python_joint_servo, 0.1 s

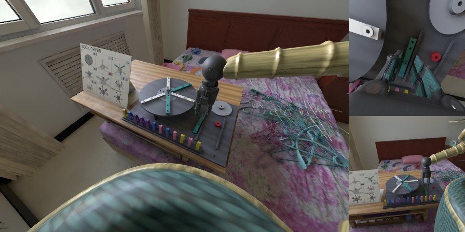R joints 117 26 73 122 110 74 95, 538 47 88, -1 0 -100, -9 -100 0, 33. Torso joints 478. Camera 122 28 523, 60 25 -76, 38 -93 0
arm.servo_j([2.051, 0.450, 1.275, 2.126, 1.923, 1.292, 1.651])
arm.gripper.move(0.033)
torso.move(0.478)

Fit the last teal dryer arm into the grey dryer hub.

arm.servo_j([2.039, 0.449, 1.252, 2.139, 1.885, 1.269, 1.679])
